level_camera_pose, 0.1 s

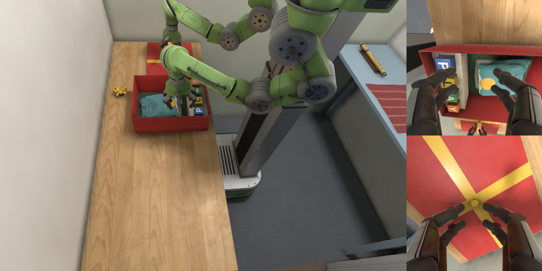R -90 833 1054, 0 100 0, -92 0 40, 32, tips 18 -24 147, 18 24 147, -18 24 147, -18 -24 147. L -23 739 629, 8 99 13, -99 9 -10, 68, tips 18 42 146, 18 -42 147, -18 -42 146, -18 42 147. Base. Camera 894, 8 84 54, 100 -10 0
R477708513500600500408500540032t500500500i500500500m500500500r500500500 L494685407508599513401509490068t500500500i500500500m500500500r500500500 B500500500

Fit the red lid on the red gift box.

R478710513500600500408500540032 L488685398506598516401507490077t500507500i500493500m500493500r500507500
